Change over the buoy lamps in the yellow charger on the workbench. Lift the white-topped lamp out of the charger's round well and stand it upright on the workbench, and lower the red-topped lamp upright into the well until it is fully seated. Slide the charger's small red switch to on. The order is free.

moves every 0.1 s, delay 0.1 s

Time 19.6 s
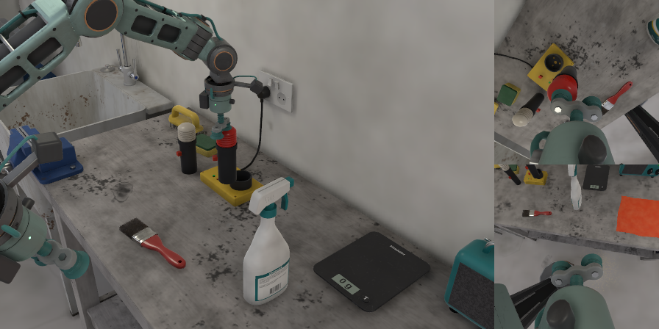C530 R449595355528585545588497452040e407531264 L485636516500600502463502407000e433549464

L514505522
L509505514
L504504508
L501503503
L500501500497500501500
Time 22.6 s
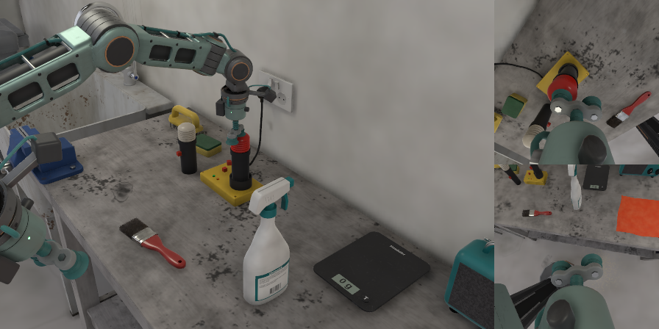C530 R449595355528585545588497452040e407531264 L492647528500600500463500407000e435568476

L499504498
L499505498
L500499500
hold
hold
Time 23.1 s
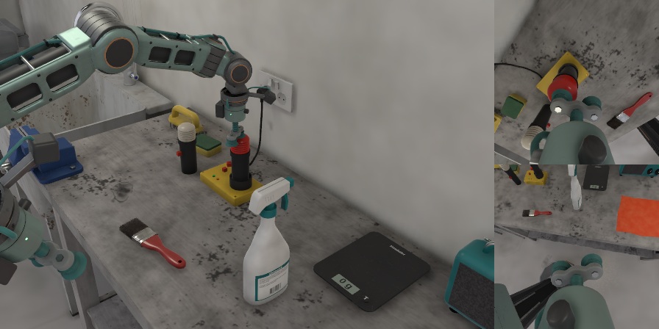C530 R449595354528584546588497452040e407531264 L492648528500600501463501407000e435569476

hold
hold
hold
L499500498500500500530
hold
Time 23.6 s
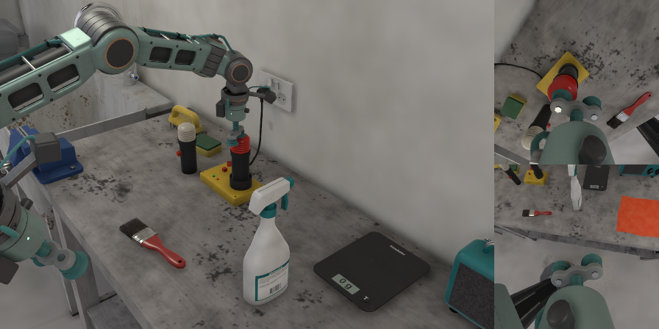C530 R449595355528585545588497452040e407531264 L492648528500600500463500407000e435569476

L498500498
hold
hold
hold
L499497500500500500500
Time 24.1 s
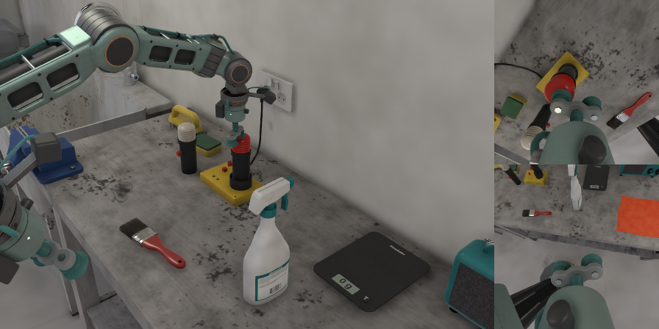C530 R449595355528585545588497452040e407531264 L492648527500600501463501407040e435568476

L499488499501500498500
L498479497504500495500
L495473494507500492500
L490473491509500490500
L488479489510500488500
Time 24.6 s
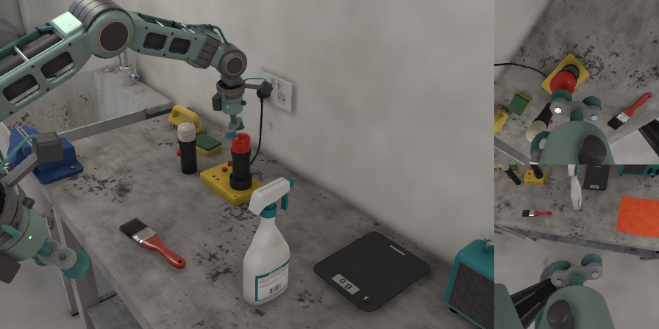C530 R449595355528585545588497452040e407531264 L491641526507600506463508407040e434557471

L487486489511500486500
L485489488511500486500
L483490487511500487500e494472468
L483489486512500487500
L484489486511500486500
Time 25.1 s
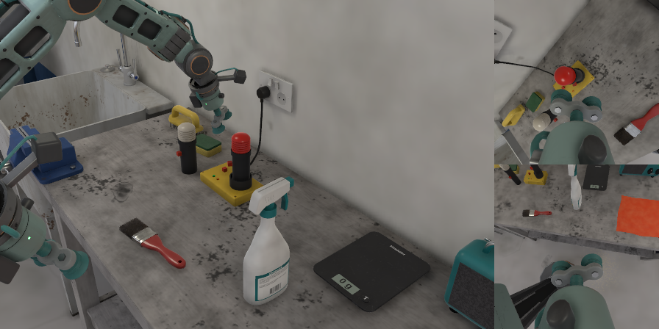C530 R449595355528585545588497452040e407531264 L484633520529593524468533411040e430537454

L485490487510500487500
L487491489509500489500
L490494493507500492500
L494497496504500495500
L498499498502500498500
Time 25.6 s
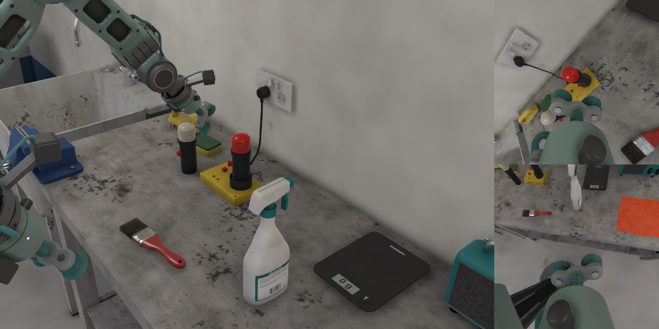C530 R449595355528585545588497452040e407531264 L475627513550576542479558421040e426529444

hold
hold
hold
hold
hold
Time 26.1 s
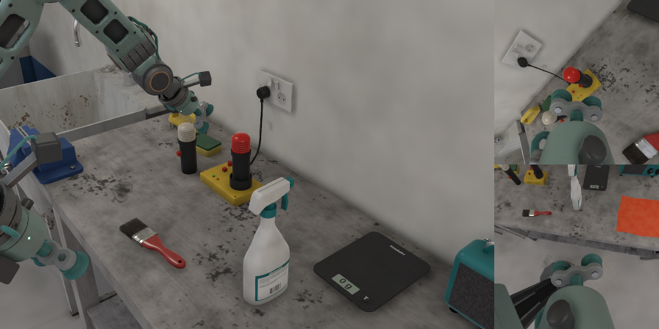C530 R449595355528585545588497452040e407531264 L475627513551574544480559422040e426528443

hold
hold
hold
hold
hold
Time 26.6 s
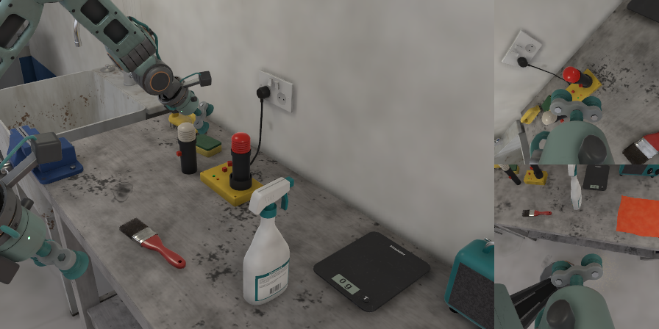C530 R449595355528585545588497452040e407531264 L475627513551574544480559422040e426528443

done
